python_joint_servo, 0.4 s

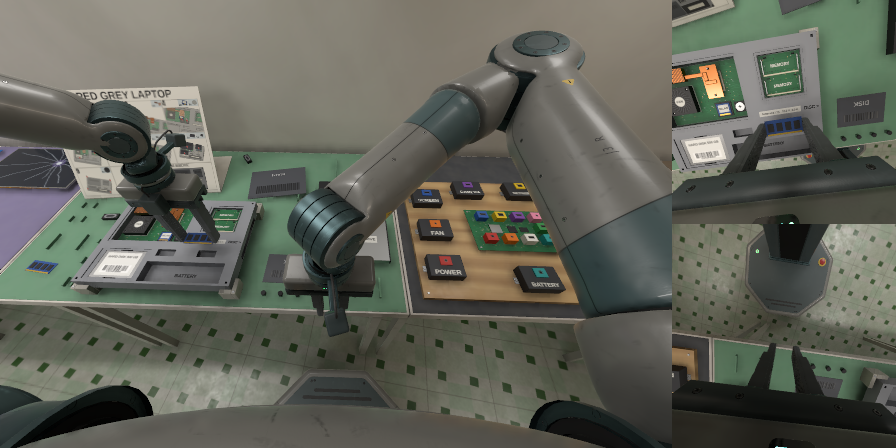R joints 99 5 -100 139 -91 78 134, 296 18 84, 0 0 -100, 0 100 0, 30. L joints -42 129 28 131 100 -57 61, 448 329 104, -1 0 -100, -1 -100 0, 66. Torso joints 623. Base. Camera 130 4 560, 62 2 -78, 3 -100 0
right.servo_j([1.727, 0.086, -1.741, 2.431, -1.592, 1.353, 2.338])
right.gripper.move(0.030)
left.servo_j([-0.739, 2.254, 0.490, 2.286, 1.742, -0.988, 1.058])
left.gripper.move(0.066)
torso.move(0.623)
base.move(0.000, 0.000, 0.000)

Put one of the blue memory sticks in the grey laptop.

right.servo_j([1.771, 0.336, -1.725, 2.419, -1.516, 1.373, 2.067])
left.servo_j([-0.855, 2.339, 0.538, 2.124, 1.791, -0.947, 0.982])
left.gripper.move(0.055)
